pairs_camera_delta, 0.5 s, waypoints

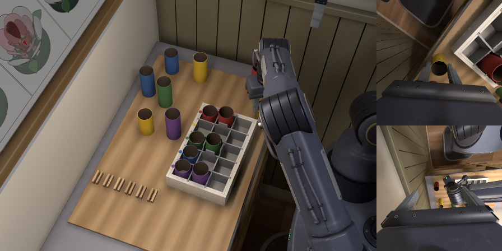R 309 -279 1149, 1 58 82, -35 77 -54, 110. L 215 -54 1404, 1 57 82, -98 17 -10, 40. Base. Camera 1183, -1 -58 -82

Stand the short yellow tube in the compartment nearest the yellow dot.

R: position x=+0 y=+0 z=+0 | L: position x=-17 y=-29 z=-53 rotation rx=-0.1 ry=+0.0 rz=+0.0 grip=-6 | base forward=+0 left=+0 turn_left=+0.0
